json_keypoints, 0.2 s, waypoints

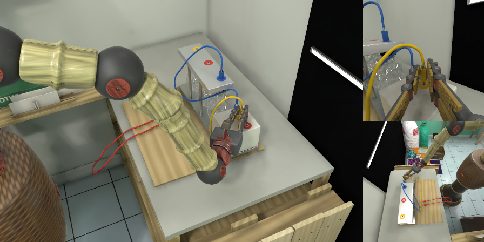R 831 -90 1003, 84 54 -3, 54 -84 0, 16. Camera 240 -734 1773, 36 64 -68, 85 -53 -6
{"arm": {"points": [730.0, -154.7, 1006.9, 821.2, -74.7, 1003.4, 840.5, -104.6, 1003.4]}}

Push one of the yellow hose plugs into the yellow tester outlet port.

{"arm": {"points": [729.0, -155.3, 1001.3, 824.4, -81.9, 997.6, 835.2, -98.7, 997.6]}}
